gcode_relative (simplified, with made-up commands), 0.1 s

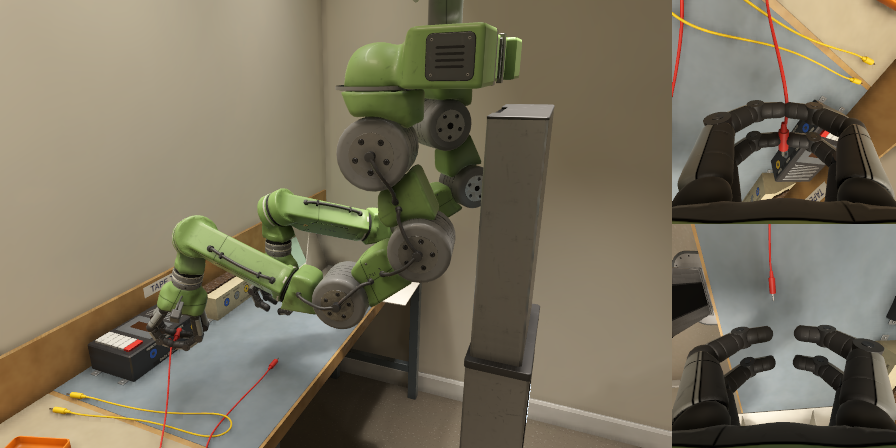R 389 48 118, 8 0 -100, 99 6 8, 20, tips 18 -18 131, 18 18 130, -18 17 130, -18 -18 130. L 509 261 120, 29 7 -95, 83 48 29, 0, tips 19 5 129, 18 -5 129, -18 -10 129, -18 10 128. Base. Camera -179 914 660, 41 -86 -31, -91 -42 -2

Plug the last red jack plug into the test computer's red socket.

T1 G91 G1 X-3.3 Y15.1 Z-8.7 A0.0 B0.8 C0.0 S20.2
T2 G91 G1 X8.4 Y13.9 Z7.0 A-0.5 B-1.8 C2.4 S0.0
